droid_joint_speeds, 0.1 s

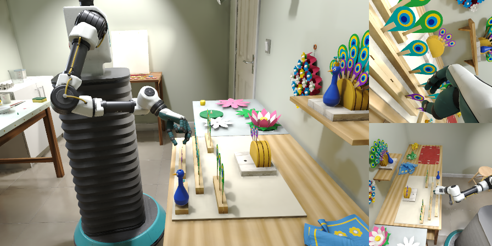R joints -30 33 115 -22 -58 32, 305 -456 895, -1 -54 -84, 98 -16 9, 20, tips 15 29 124, 23 65 125, 7 64 125, -10 40 66, -21 39 60. Torso joints 445. Base. Camera 128 -1397 1332, 19 92 -35, 97 -22 -4

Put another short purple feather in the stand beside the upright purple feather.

[0.08, 0.00, -0.20, 0.10, 0.08, 0.00, 0.81, 0.000, 0.024, 0.000, -0.009, -0.031, 0.000, 0.000, -0.025, 0.000, 0.000, 0.000, 0.000, 0.000, 0.000, 0.000, 0.000, 0.000, 0.000, 0.00]
